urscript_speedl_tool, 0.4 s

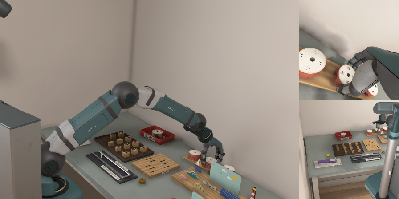R 332 753 1416, 0 100 0, 89 0 45, 48, tips 15 14 124, 21 78 126, 4 78 125. Camera 1589, 3 33 95, 100 -8 0

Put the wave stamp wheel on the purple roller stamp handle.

speedl(in_tool([0.000, 0.000, -0.102, 0.00, 0.00, 0.00]), a=5)
rq_move(165)
set_thumb([0.000, 0.000, 0.000])
set_index([0.000, 0.000, 0.000])
set_middle([0.000, 0.000, 0.000])
